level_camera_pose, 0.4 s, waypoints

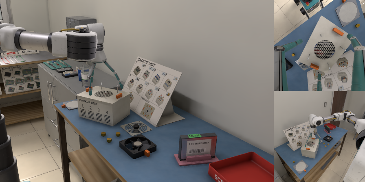R -188 472 1322, 2 100 3, 50 -4 87, 175, tips 0 -76 200, 98 56 193, -98 56 193. Base. Camera 1463, 0 35 94, 100 -1 0
R453618580502600503550496587175t500500500i500500500m500500500 B500500500

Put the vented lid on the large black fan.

R454626582m501500500
